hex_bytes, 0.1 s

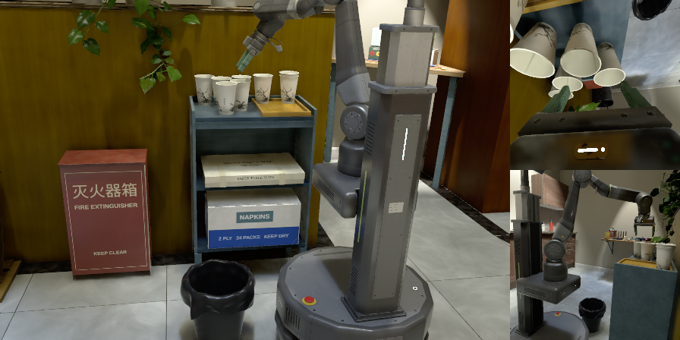R -49 276 1947, -55 83 -5, 10 0 -100, 97. Base. Camera 1229, 1 35 94, 100 -3 0

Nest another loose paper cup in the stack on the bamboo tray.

78186889F78580C7431DB800800800
